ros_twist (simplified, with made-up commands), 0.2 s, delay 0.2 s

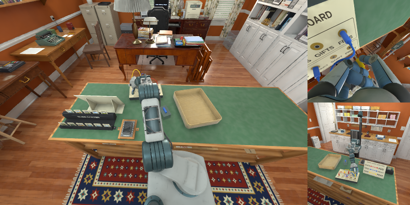R 770 381 106, 63 44 -64, 53 36 77, 0, tips 0 22 129, 14 0 161, 0 -18 95, -13 0 160. Base. Head 1 51. Camera 16 165 752, 63 2 -77, 2 -100 0

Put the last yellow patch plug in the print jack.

twist: {linear: {x: 0.000, y: -0.002, z: -0.035}, angular: {x: 0.00, y: 0.00, z: 0.00}}
gripper: {position: 0.000}
thumb: {thumb_x: 0.000, thumb_y: 0.000, thumb_z: 0.000}
index: {index_x: 0.000, index_y: 0.000, index_z: 0.000}
middle: {middle_x: 0.000, middle_y: 0.000, middle_z: 0.000}
ring: {ring_x: 0.000, ring_y: 0.000, ring_z: 0.000}
cmd_vel: {linear: {x: 0.000, y: 0.000}, angular: {z: 0.00}}
head: {pan: 0.00, tilt: 0.00}
